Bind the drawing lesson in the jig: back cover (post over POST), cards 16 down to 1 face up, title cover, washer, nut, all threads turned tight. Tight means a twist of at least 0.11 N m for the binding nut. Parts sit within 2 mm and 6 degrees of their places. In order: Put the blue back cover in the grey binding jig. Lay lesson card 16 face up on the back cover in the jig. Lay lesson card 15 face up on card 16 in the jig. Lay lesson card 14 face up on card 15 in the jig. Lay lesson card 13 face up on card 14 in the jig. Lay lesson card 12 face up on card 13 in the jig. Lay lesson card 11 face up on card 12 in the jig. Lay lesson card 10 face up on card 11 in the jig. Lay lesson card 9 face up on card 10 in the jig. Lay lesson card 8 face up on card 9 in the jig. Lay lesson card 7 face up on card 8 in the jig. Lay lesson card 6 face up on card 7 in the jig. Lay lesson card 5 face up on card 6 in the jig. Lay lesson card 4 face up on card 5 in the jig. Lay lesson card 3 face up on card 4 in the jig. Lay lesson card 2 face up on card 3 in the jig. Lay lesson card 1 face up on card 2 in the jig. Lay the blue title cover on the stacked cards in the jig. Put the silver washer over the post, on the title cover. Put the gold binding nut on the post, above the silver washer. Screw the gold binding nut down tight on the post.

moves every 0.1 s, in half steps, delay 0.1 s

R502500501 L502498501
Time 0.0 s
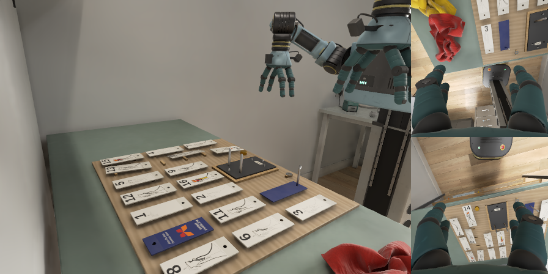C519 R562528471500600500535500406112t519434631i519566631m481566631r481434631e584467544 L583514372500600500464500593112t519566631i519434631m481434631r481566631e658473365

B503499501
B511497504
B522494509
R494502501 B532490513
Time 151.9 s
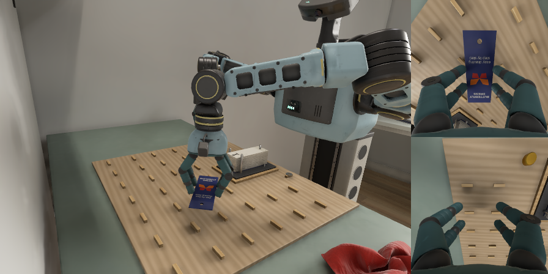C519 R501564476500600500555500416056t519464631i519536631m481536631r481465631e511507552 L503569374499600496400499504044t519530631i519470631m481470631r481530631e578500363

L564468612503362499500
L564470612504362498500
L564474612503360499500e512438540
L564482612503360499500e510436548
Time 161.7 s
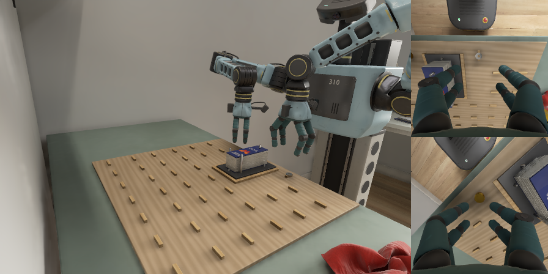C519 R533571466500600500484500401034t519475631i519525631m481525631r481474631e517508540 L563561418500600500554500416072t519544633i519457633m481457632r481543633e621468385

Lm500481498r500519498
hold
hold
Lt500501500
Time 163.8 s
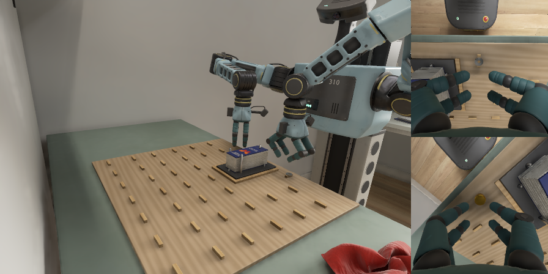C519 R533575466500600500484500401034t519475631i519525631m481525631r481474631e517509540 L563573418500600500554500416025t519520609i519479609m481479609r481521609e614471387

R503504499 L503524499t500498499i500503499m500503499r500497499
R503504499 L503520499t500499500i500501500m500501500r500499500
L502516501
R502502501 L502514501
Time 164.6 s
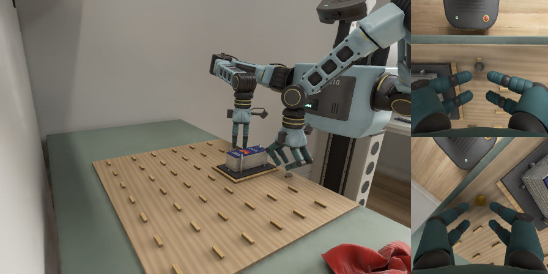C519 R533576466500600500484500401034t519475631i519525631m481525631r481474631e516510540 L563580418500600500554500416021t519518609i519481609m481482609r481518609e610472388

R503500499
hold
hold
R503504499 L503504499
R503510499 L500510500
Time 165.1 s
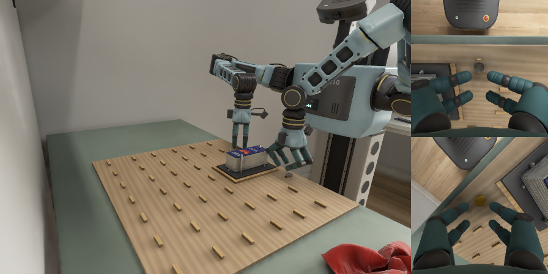C519 R533576466500600500484500401034t519475631i519525631m481525631r481474631e516510540 L563580418500600500554500416021t519518609i519481609m481482609r481518609e609472388

R501520498 L500522500
R501530498 L500530500
R501532498 L500532500
R501530498 L503528499
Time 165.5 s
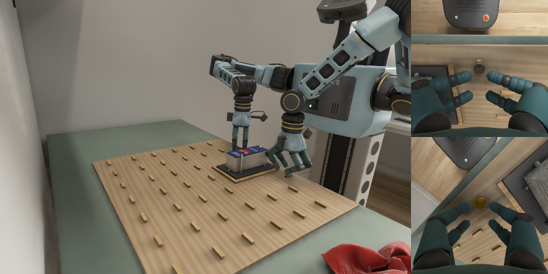C519 R533580466500600500484500401034t519475631i519525631m481525631r481474631e516511539 L563584418500600500554500416021t519518609i519481609m481482609r481518609e607473388

R503520499 L503522499
R502512501
R502506501 L503508499
L502502501
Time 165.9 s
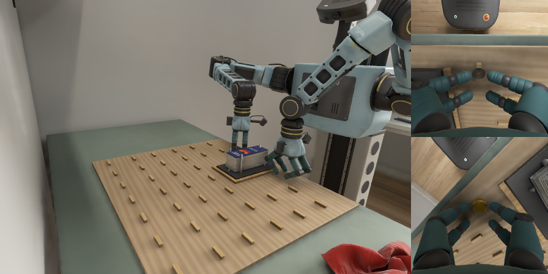C519 R533583466500600500484500401034t519475631i519525631m481525631r481474631e516512539 L563587418500600500554500416021t519518609i519481609m481482609r481518609e605475389

hold
Rt500506500i500494500m500494500r500506500 Lt500495500i500505500m500505500r500495500
Rt500502500i500498499m500497499r500502499
Rt500504499i500492498m500492498r500508498 Lt500495500
Rt500505500i500495500m500495500r500505500 Lt500495500i500505500m500505500r500495500
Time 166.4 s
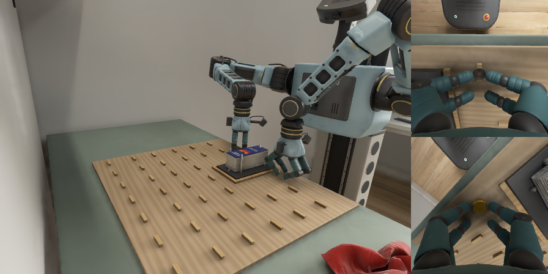C519 R533583466500600500484500401028t519478631i519522631m481522631r481477631e516513539 L563587418500600500554500416014t519515609i519484609m481485609r481515609e605475390

Rt500504501 Lt500495500i500505500m500505500r500495500
Rt500499501i500502501m500497501r500503501 Lt500497500i500500501
Rm500497500r500504500 Lt500500499m500505500r500495500
Rt500504499i500496499m500497499r500503499 Li500500499m500505500r500495500
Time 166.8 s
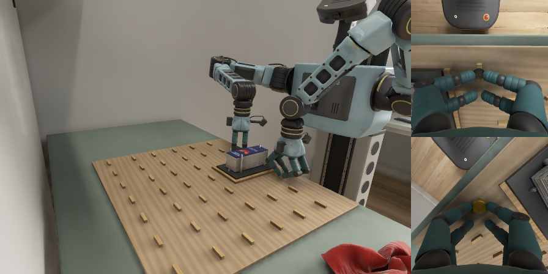C519 R533583466500600500484500401023t519480632i519520631m481517631r481482631e516513539 L563587418500600500554500416009t519512610i519486610m481490609r481510609e605475389

Rt500508497i500490497m500493497r500507497 Lr500495500
Rt500508498i500490497 Lt500498499i500502498m500500499r500500499
Ri500490497 Lt500496498i500505497m500502497r500498497
hold
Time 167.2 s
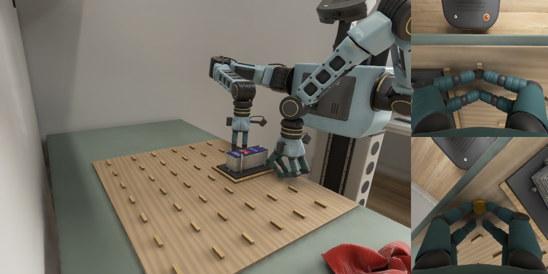C519 R533584466500600500484500401021t519482631i519519631m481511629r481488629e516513539 L563587418500600500554500416010t519512609i519486609m481493609r481506609e605475390

R503496499r500501500 L503498499
R503486499 L503490499
R500470500 L503476499
R494440505 L502448501
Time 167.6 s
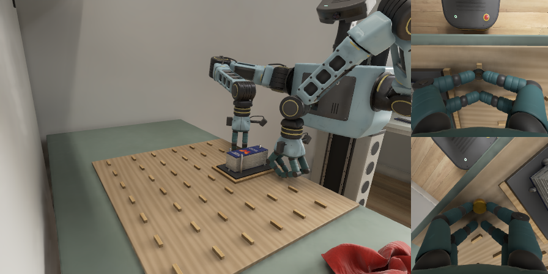C519 R533583466500600500484500401020t519482631i519519631m481510628r481490628e516513539 L563587418500600500554500416010t519511609i519486609m481493607r481506608e605475389

R482412512 L499422502
R465398522e520468538 L488400514
R451400532 L471394528
R451420532 L446416553
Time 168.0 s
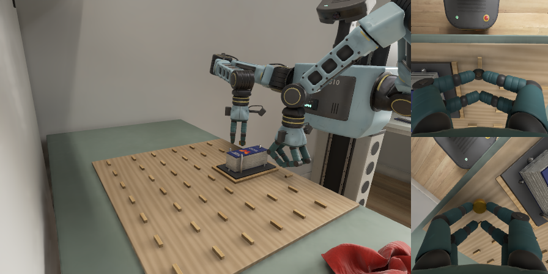C519 R530572468500600500484500401020t519482631i519519631m481509628r481490628e517509543 L562577419500600500554500416010t519511609i519486609m481493607r481506608e611471388

R460444526 L423448573
R474468516 L414476582
R487484508 L417492579
L436498565
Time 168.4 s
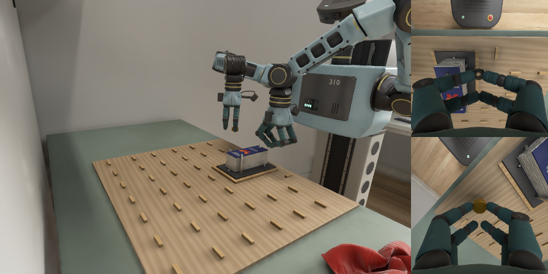C519 R524562472500600499484500401020t519482631i519519631m481509628r481490628e520507548 L552566428500600499554499416010t519511609i519486609m481493607r481506608e607471393

L455500547
L476502527
L489506512
L497508505
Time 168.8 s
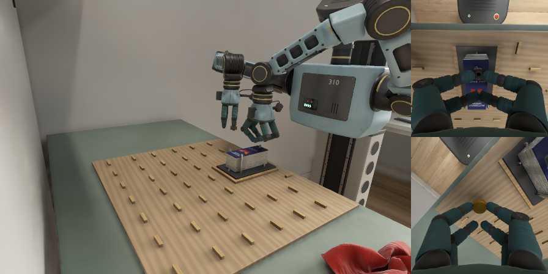C519 R523561472500600500484500401020t519482631i519519631m481509628r481490628e520507548 L543566436501600500554499416010t519511609i519486609m481493607r481506608e599474400

L500508500
L503508499
L503506499
hold
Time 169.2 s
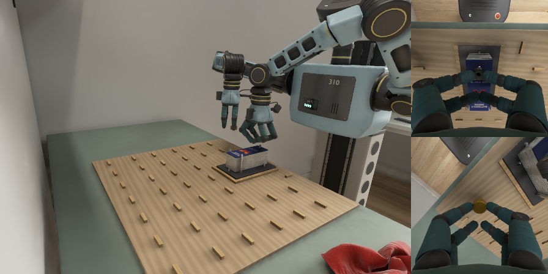C519 R523561472500600500484500401020t519482631i519519631m481509628r481490628e520507548 L542568437500600500554500416010t519511609i519486609m481493607r481506608e598475400

hold
hold
L503500499
L503502499
L504504501
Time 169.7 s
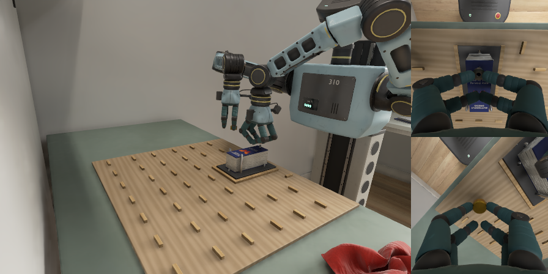C519 R523561472500600500484500401020t519482631i519519631m481509628r481490628e520507548 L542568437500600500554500416010t519511609i519486609m481493607r481506608e598475400

L506506499
L506506499
L503508499
L503508499
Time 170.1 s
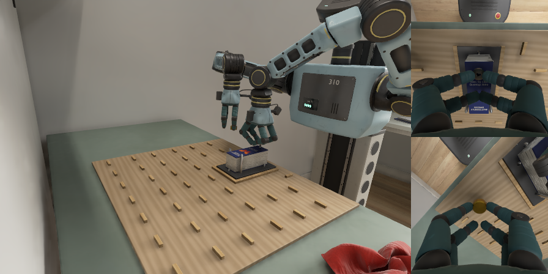C519 R523561472500600500484500401020t519482631i519519631m481509628r481490628e520507548 L543569437500600500554500416010t519511609i519486609m481493607r481506608e598475400

L503510499
L503510499
L503510499
L503510499
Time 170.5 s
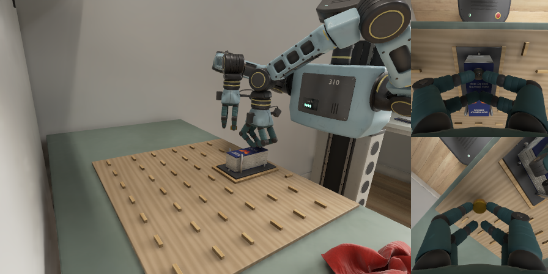C519 R523561472500600500484500401020t519482631i519519631m481509628r481490628e520507548 L543571437500600500554500416010t519511609i519486609m481493607r481506608e597476400

L503510499
L503508499
L503506499
hold
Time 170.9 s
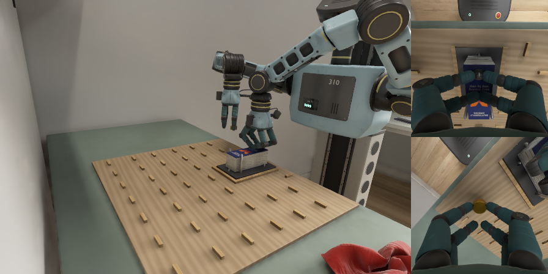C519 R523561472500600500484500401020t519482631i519519631m481509628r481490628e520507548 L543572437500600500554500416010t519511609i519486609m481493607r481506608e597477401

hold
L503498499t500498499i500504497m500501499r500499499
Lt500499500i500501499m500501500
L503496499t500501500i500499500m500499500r500501500
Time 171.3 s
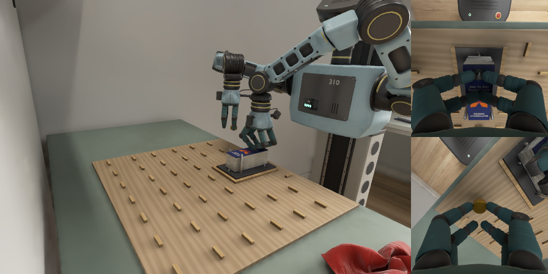C519 R523561472500600500484500401020t519482631i519519631m481509628r481490628e520507548 L543573437500600500554500416010t519511609i519486609m481493608r481506608e597477401

L503494499t500503500i500496500m500497500r500503500
L503484499t500506500i500494500m500495500r500505500
R504498498 L505472496i500496500m500492501r500509501
R508498488500496500500 L514454480t500513502i500489503m500483503r500517503
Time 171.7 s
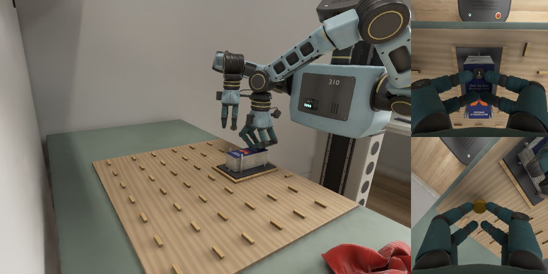C519 R523561472500600500484500401020t519482631i519519631m481509628r481490628e520507548 L543571437500600500554500416018t519515609i519482609m481490608r481510608e597476401

R517498475500494500500 L526442459t500518508i500482509m500477509r500524509
R532498447500486500500 L544450429t500516508i500485508m500480509r500519509
R547498418500480500500 L564466401
R561498391500472500500e475470381 L575482381
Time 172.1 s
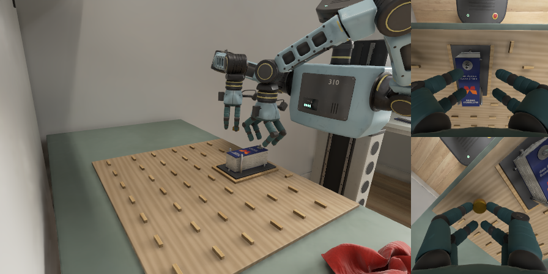C519 R525561468500600500488500401020t519482631i519519631m481509628r481490628e519506545 L547564430500600500554500416051t519533617i519467617m481468616r481532616e603473396

R570498378500468500500e481470363 L580490373
R572498377500468500500e490474359 L584492371
R570498385497470501500e500482369 L583492373r500501500e607518411
R556498408497476501500 L580494380e606540406
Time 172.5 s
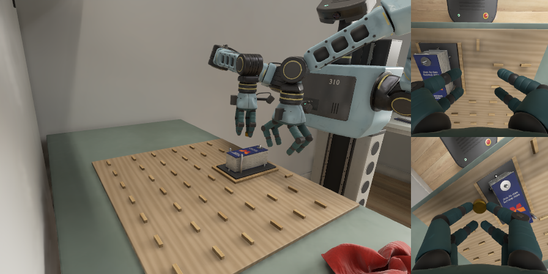C519 R535561450500600501504501400020t519482631i519519631m481509628r481490628e516502526 L558562411499600500554501416054t519535618i519465618m481465618r481534618e618470384

R541500434497482501500 L572494392e601558407
R524502461 L556496415e580556426
R511506484 L539498440e555546448
R505506496 L524500465
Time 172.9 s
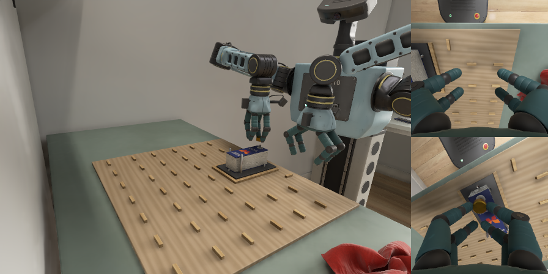C519 R541561439500600500514500401020t519482631i519519631m481509628r481490628e517500512 L569561394499600501554501416054t519535618i519465618m481465618r481535618e635477370

R502506501
R501506503
hold
R501504503
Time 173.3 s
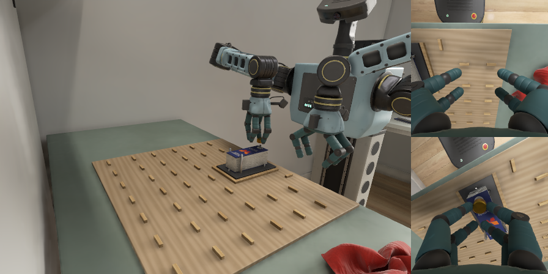C519 R542562439500600500514500401020t519482631i519519631m481509628r481490628e517500511 L571561391500600500554500416054t519535618i519465618m481465618r481535618e639480366

hold
R502502501
hold
hold
hold
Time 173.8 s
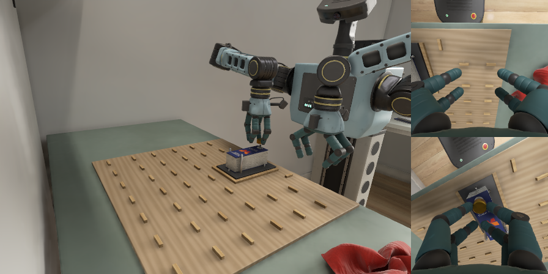C519 R542563439500600500514500401020t519482631i519519631m481509628r481490628e516501511 L571561391500600500554500416054t519535618i519465618m481465618r481535618e639480366

hold
hold
R499500504 L501498503
L499498504
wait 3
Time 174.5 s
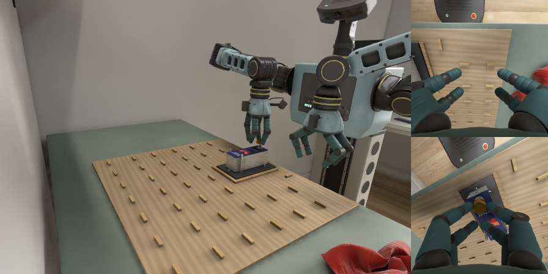C519 R541563439500600500514500401020t519482631i519519631m481509628r481490628e516501511 L571561391500600500554500416054t519535618i519465618m481465618r481535618e638480366

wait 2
R502500501
R502504501
R502506501
R502508501
R502508501
R502506501
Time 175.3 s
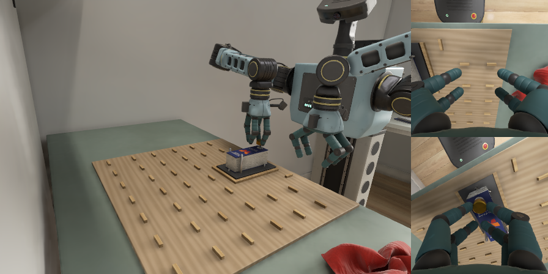C519 R541564439500600500514500401020t519482631i519519631m481509628r481490628e516501511 L571561392500600500554500416054t519535618i519465618m481465618r481535618e638480366

R502506501
R502506501
hold
R501504503
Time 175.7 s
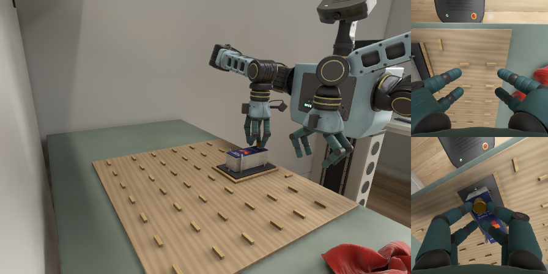C519 R542565439500600500514500401020t519482631i519519631m481509628r481490628e516502510 L571561392500600500554500416054t519535618i519465618m481465618r481535618e638480366

hold
R499502502
hold
hold
R499500504500524500500t500507498i500488496m500497499r500502499
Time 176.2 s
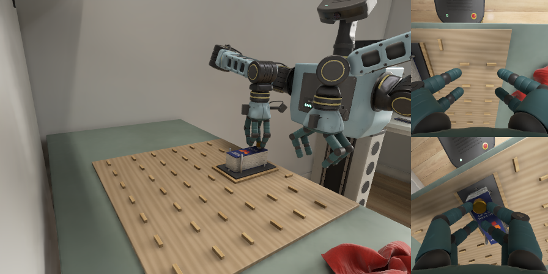C519 R542566439500600500514500401020t519482631i519519631m481509628r481490628e516502510 L571561392500600500554500416054t519535618i519465618m481465618r481535618e638480366

R499500509500552500500i500487496r500503499
R500500517500592500500m500497499
R504500522500624500500e504480519
R509500523500646500500e506476516
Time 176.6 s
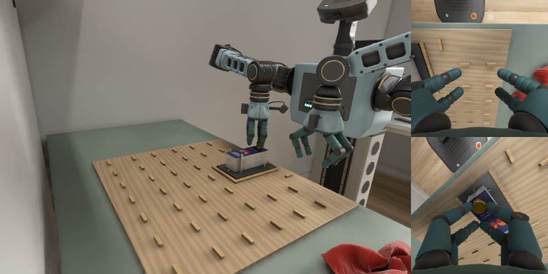C519 R542566440500600500485500401020t519482631i519518631m481507627r481492628e516502511 L571561391500600500554500416054t519535618i519465618m481465618r481535618e638480366

R513500524500658500500e510470514
R518500520500662500500e509474508
R522500518500662500500e512470504
R525500513500662500500e514468497
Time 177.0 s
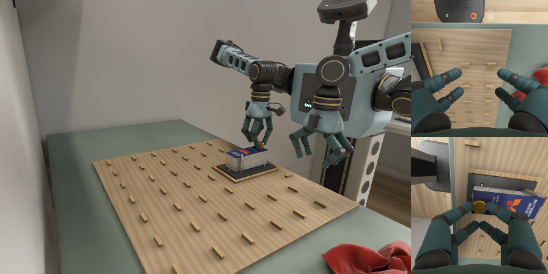C519 R543566443500600500417500444020t519482631i519518631m481507627r481492628e517498514 L571561391500600500554500416054t519535618i519465618m481465618r481535618e638480366

R527500507500664500500e516466491
R526500501500664500500e517466485
R527500497500664500500e521464480
R524500490500662500500e521464476
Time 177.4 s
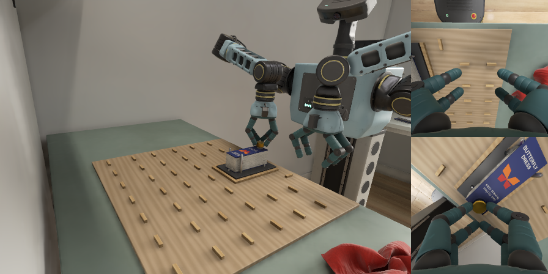C519 R547566444500600500404500528020t519482631i519518631m481507627r481492628e520492513 L571561391500600500554500416054t519535618i519465618m481465618r481535618e638480366

R522500486500662500500e524462475
R515500481500662500500e528464470
R512500479500664500500e530462470
R507500476500664500500e532464468
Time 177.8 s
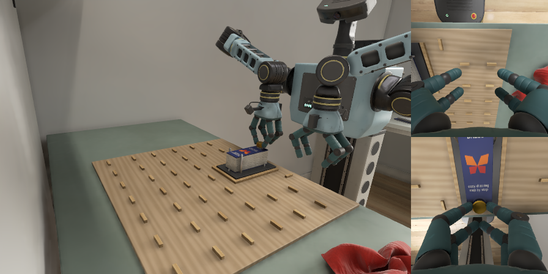C519 R550566441500600500459500591020t519482631i519518631m481507627r481492628e523487509 L571561392500600500554500416054t519535618i519465618m481465618r481535618e638480366

R501500477500664500500e533464469
R494500477500662500500e534464472
R490500479499662502500
R484500481499662502500
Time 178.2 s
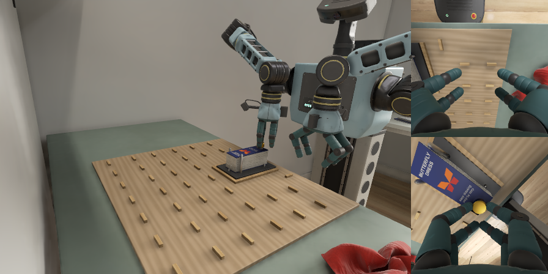C519 R550566437500600501543499590020t519482631i519518631m481507627r481492628e529481504 L571561392500600500554500416054t519535618i519465618m481465618r481535618e638480366

R481500485499662502500
R478500490498664499500
R475500495500664500500e545466485
R473500501500664500500
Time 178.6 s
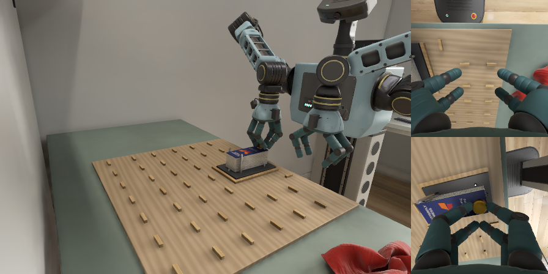C519 R547566435500600500597500525020t519482631i519518631m481507627r481492628e534475501 L571561392500600500554500416054t519535618i519465618m481465618r481535618e638480366

R475500505499658502500
R480500508499638502500
R484500509499610502500
R490500508500572500500
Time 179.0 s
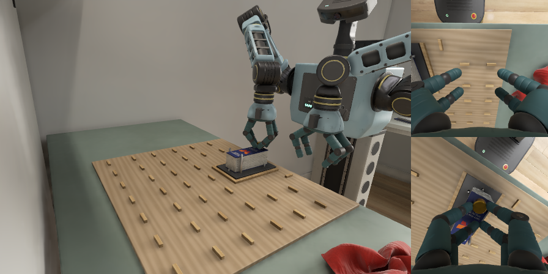C519 R544566435500600500585500447020t519482631i519518631m481507627r481492628e542470500 L571561392500600500554500416054t519535618i519465618m481465618r481535618e638480366

hold
hold
hold
hold
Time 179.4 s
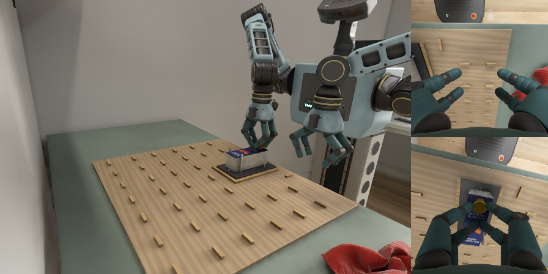C519 R543566436500600500570500428020t519482631i519518631m481507627r481492628e545468499 L571561391500600500554500416054t519535618i519465618m481465618r481535618e638480366

hold
R501502503t500505499i500490497
R501504503499494502500t500502500i500497499
R503504499499474502500t500499500i500501500m500501500r500499500
R506502495500446500500t500497500i500503500m500503500r500497500
R513502492500408500500t500495500i500505500m500506501r500494501
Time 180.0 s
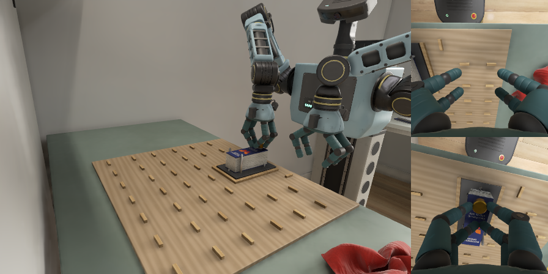C519 R543566436500600500572500430022t519482631i519520631m481507627r481492628e544468499 L571561391500600500554500416054t519535618i519465618m481465618r481535618e638480366

R519500494500376500500t500493500i500507500m500512502r500489502
R525498495500354500500t500496500i500503500m500513503r500488503
R527498499500344500500m500511503
R527498504500340500500m500507502r500493502
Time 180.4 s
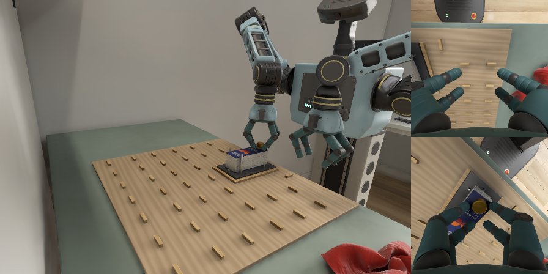C519 R545567435500600500598500480034t519475631i519525631m481517629r481483629e539472500 L571561391500600500554500416054t519535618i519465618m481465618r481535618e638480366

R523498509498338499500m500504501
R521498515498338499500e459536518
R518498520498338499500e462534520
R516498523500338500500m500501500
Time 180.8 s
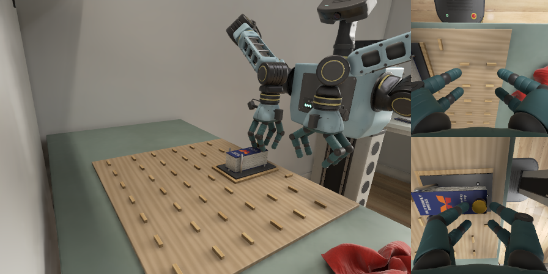C519 R549566435500600500579500561034t519475631i519525631m481523631r481476631e532478502 L571561391500600500554500416054t519535618i519465618m481465618r481535618e638480366

R512498525499338502500
R505498528500338500500
R498498528500338500500
R493500527500338500500e470538530
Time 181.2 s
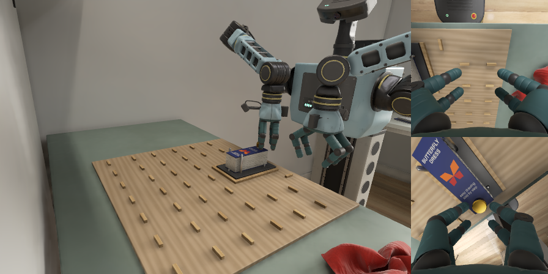C519 R551566439500600500504500600034t519475631i519525631m481524631r481476631e526483506 L571561391500600500554500416054t519535618i519465618m481465618r481535618e638480366

R489500524500338500500e472536530
R485498521500338500500e476536527
R480498518500338500500e476538525
R479498512500338500500e478538521
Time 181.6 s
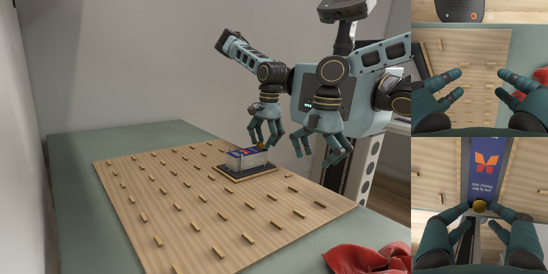C519 R549566442500600500427500568034t519475631i519525631m481524631r481476631e522489510 L571561392500600500554500416054t519535618i519465618m481465618r481535618e638480366

R475500507500338500500e480536518
R476500503500338500500e483536510
R475500497500338500500e485532507
R477498491500336500500
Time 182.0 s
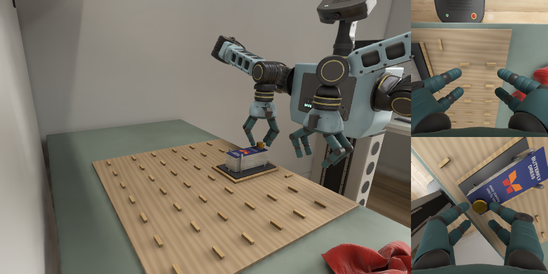C519 R546566444500600500401500488034t519475631i519525631m481524631r481476631e518495513 L571561392500600500554500416054t519535618i519465618m481465618r481535618e638480366

R480498486500336500500
R485498483500336500500
R489498480500342500500t500506500i500494500m500495500r500506500e494526481
R494500481499362502500e496520481
